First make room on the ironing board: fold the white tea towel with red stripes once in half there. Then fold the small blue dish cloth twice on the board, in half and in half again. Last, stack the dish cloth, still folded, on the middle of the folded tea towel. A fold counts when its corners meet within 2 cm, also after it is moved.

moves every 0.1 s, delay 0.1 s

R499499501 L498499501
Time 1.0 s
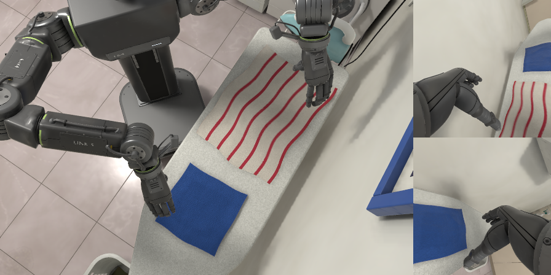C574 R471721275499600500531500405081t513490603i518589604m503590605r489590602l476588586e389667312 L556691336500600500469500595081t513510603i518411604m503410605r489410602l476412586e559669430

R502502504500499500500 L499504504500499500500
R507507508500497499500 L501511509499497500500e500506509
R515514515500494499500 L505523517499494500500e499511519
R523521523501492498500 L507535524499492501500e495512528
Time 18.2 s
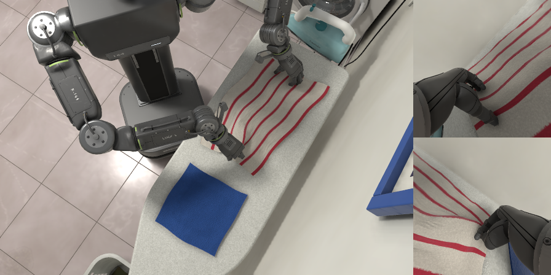C574 R520772317508599507578498438000t510543597i516529600m503554604r491537601l476540591e424724313 L567777381502600498422503563048t512501606i518446604m503436604r489435602l476436592e552691459

Lt504449489i499517493m500511497r501507499l500504500
Lt504458486i500509497m500507499l500504500
L502504499499500499500t505469479i500515497m500519497r500506499l500507500
Lt504480488i499517498m500516499r500504499l501512500
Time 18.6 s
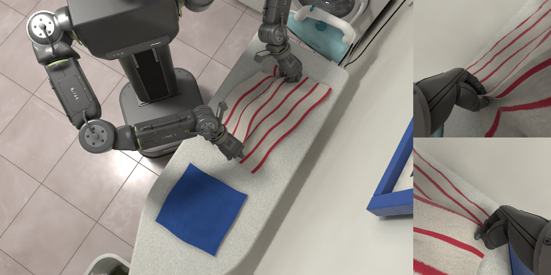C574 R520772317508599507578498438000t510543597i516529600m503554604r491537601l476540591e424724313 L567777381504600497423504563003t511470603i517459600m503449602r490442601l476441592e552691459

Lt503487493i499512500m501511500r500502500l501515500
Lt504491496i500506500l501515499
L498504502t504492498i500501500m501506500r500499501
Lt504493499i500499501m500506500
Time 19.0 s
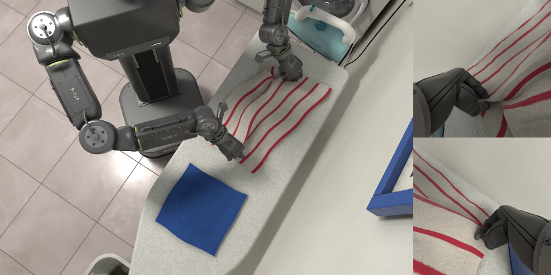C574 R520772316508599507578498438000t510543597i516529600m503554604r491537601l476540591e424724313 L568777381504600497423505563003t509477603i518467602m504456604r490444602l477459592e552691459

Lt504494499i500498501l500501500
Lt504494499i500498501
Lt503494499i500498501
Lt502495499m500503500
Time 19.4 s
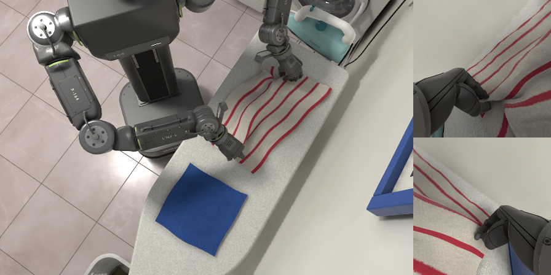C574 R520772316508599507578498438000t510543597i516529600m503554604r491537601l476540591e424724313 L568777380504600497423505563005t511479604i517467602m504458604r490443602l477460592e552691459

L498504502t502495500i500497502
Lt502496500
hold
Lt502494499i500498501
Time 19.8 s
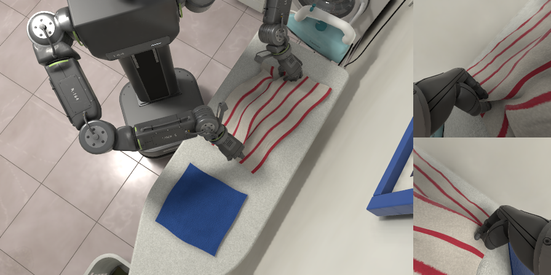C574 R520772316508599507578498438000t510543597i516529600m503554604r491537601l476540591e424724313 L568777380504600497423505563005t511479605i517466602m504457605r490443602l477460592e552691459

Lt503480494i499505497m500507498r500502500
Lt505465485i498513492m501511495r500504499
Lt508456474i497519487m501514493r500506498
Lt507457474
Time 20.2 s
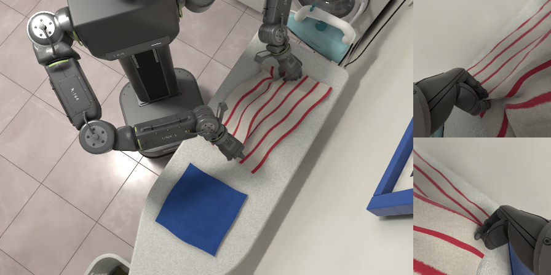C574 R520772316508599507578498438000t510543597i516529600m503554604r491537601l476540591e424724313 L567777380504600497423505563001t512476604i517466602m502459604r490446601l477460592e552691459

Lm503514493r500504499
L499503503t507458474m502515492
Lt507457474m502516492r500502500
hold
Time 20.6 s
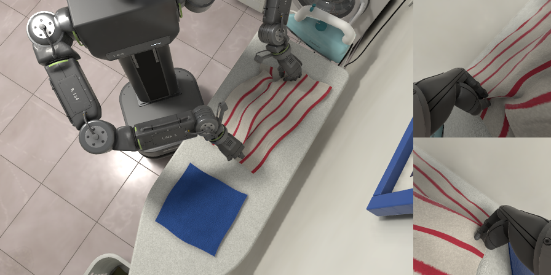C574 R520772316508599507578498438000t510543597i516529600m503554604r491536601l476540591e424724313 L567777380504600497423505563000t512475604i517465603m503459605r490450600l477460592e552691459

L500502502r500502500
Lt507457473
L499501503r500502500
L499500503
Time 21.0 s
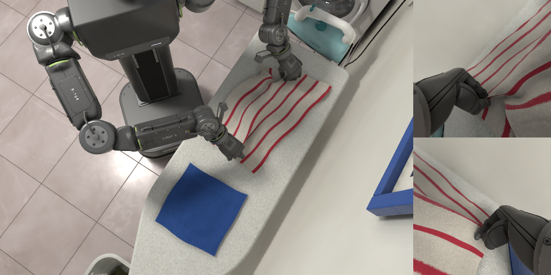C574 R520772317508599507578498438000t510543597i516529600m503554604r491536600l476540591e424724313 L567777380504600497423505563000t513475604i517465603m503460605r490453600l477460592e552691459

L499498503r500502500
L499497502
L499494501r500502500
L499492501t507456473
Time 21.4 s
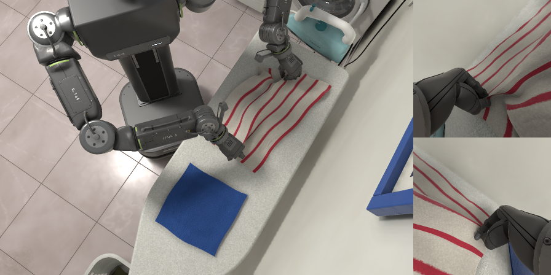C574 R520772317508599507578498438000t510543597i516529600m503554604r491536600l476540591e424724313 L568776381504600497423505563000t513474604i517465603m503461605r490455600l477460592e551691460

L499490501r500502500
L498489501
L499489501r501502500
L499490501
